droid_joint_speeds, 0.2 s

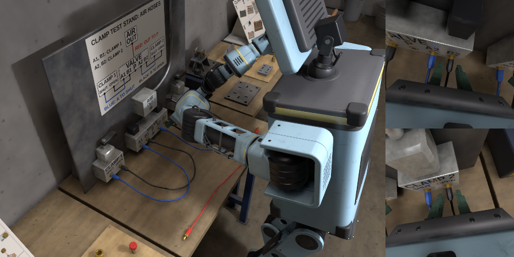R joints 99 40 -122 88 43 -38 -99, 605 -271 70, 60 1 -80, 0 -100 -1, 30. L joints 90 -11 -113 51 53 -55 -96, 605 -82 70, 59 -1 -81, 0 -100 2, 30. Torso joints 499. Base. Camera -71 878 1082, 38 -64 -67, -86 -51 1

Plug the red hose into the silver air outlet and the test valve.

[0.00, -0.01, 0.00, -0.01, 0.01, 0.01, -0.01, 0.73, 0.00, -0.01, 0.00, -0.02, 0.01, 0.01, -0.02, 0.73, 0.000, 0.000, 0.000, 0.00]
